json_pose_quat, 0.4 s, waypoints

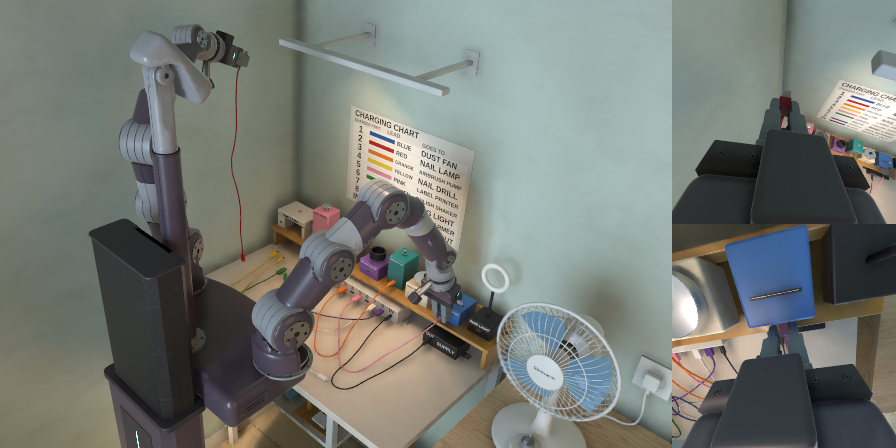R 544 -283 103, 25 0 -97, -1 -100 0, 15. L 380 318 674, 87 28 -42, 26 -96 -11, 15. Base. Camera -642 -956 1154, 64 57 -51, 69 -73 4
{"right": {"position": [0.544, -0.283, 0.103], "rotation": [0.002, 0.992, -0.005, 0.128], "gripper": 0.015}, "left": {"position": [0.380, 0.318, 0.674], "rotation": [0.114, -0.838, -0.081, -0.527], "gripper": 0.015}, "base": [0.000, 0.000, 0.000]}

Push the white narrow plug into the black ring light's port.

{"right": {"position": [0.530, -0.279, 0.131], "rotation": [0.011, 0.989, -0.075, 0.128]}, "left": {"position": [0.379, 0.317, 0.675], "rotation": [0.113, -0.838, -0.081, -0.528], "gripper": 0.000}}
